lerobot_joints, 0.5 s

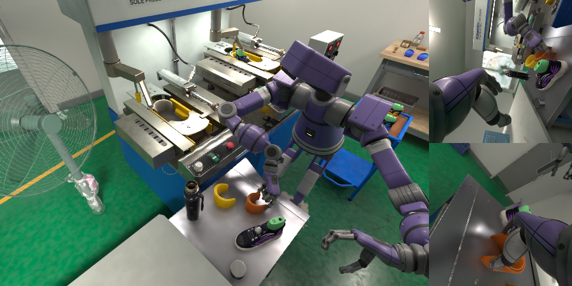R joints 99 29 -99 120 27 -63 33, 458 31 32, 38 -18 -91, 44 90 0, 43, tips 14 7 126, 14 86 126, 7 44 65, -10 41 58. L joints 80 53 -20 65 119 -82 -108, 606 332 251, 66 -38 -64, 17 92 -36, 57, tips 15 -11 124, 21 -83 125, 4 -83 125, -12 -84 122. Torso joints 426. Camera 1021 241 887, -53 -50 -68, -71 71 3
{"right_j1.pos": 99.3, "right_j2.pos": 29.0, "right_j3.pos": -98.6, "right_j4.pos": 119.6, "right_j5.pos": 27.4, "right_j6.pos": -63.3, "right_j7.pos": 32.9, "right_grip.pos": 45, "right_thumb_x.pos": 14.4, "right_thumb_y.pos": 7.0, "right_thumb_z.pos": 125.7, "right_index_x.pos": 14.3, "right_index_y.pos": 85.9, "right_index_z.pos": 126.5, "right_middle_x.pos": 6.5, "right_middle_y.pos": 43.6, "right_middle_z.pos": 65.3, "right_ring_x.pos": -10.0, "right_ring_y.pos": 40.8, "right_ring_z.pos": 57.8, "left_j1.pos": 80.2, "left_j2.pos": 53.1, "left_j3.pos": -20.5, "left_j4.pos": 64.6, "left_j5.pos": 119.0, "left_j6.pos": -81.7, "left_j7.pos": -108.2, "left_grip.pos": 60, "left_thumb_x.pos": 14.7, "left_thumb_y.pos": -10.6, "left_thumb_z.pos": 124.3, "left_index_x.pos": 21.0, "left_index_y.pos": -82.7, "left_index_z.pos": 125.0, "left_middle_x.pos": 4.4, "left_middle_y.pos": -83.2, "left_middle_z.pos": 125.2, "left_ring_x.pos": -12.4, "left_ring_y.pos": -83.5, "left_ring_z.pos": 121.6, "t1.pos": 425.9}

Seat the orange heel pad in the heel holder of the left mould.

{"right_j1.pos": 105.7, "right_j2.pos": 29.6, "right_j3.pos": -94.0, "right_j4.pos": 123.9, "right_j5.pos": 36.9, "right_j6.pos": -67.8, "right_j7.pos": 31.2, "right_grip.pos": 26, "right_thumb_x.pos": 17.6, "right_thumb_y.pos": 46.2, "right_thumb_z.pos": 117.7, "right_index_x.pos": 18.3, "right_index_y.pos": 46.4, "right_index_z.pos": 117.5, "right_middle_x.pos": 6.5, "right_middle_y.pos": 44.1, "right_middle_z.pos": 63.3, "right_ring_x.pos": -10.0, "right_ring_y.pos": 41.6, "right_ring_z.pos": 56.8, "left_j1.pos": 80.2, "left_j2.pos": 53.1, "left_j3.pos": -20.4, "left_j4.pos": 64.6, "left_j5.pos": 119.1, "left_j6.pos": -81.7, "left_j7.pos": -108.2, "left_grip.pos": 60, "left_thumb_x.pos": 14.8, "left_thumb_y.pos": -10.8, "left_thumb_z.pos": 124.2, "left_index_x.pos": 20.7, "left_index_y.pos": -82.7, "left_index_z.pos": 124.9, "left_middle_x.pos": 4.4, "left_middle_y.pos": -83.3, "left_middle_z.pos": 125.2, "left_ring_x.pos": -12.4, "left_ring_y.pos": -83.1, "left_ring_z.pos": 121.6, "t1.pos": 425.8}
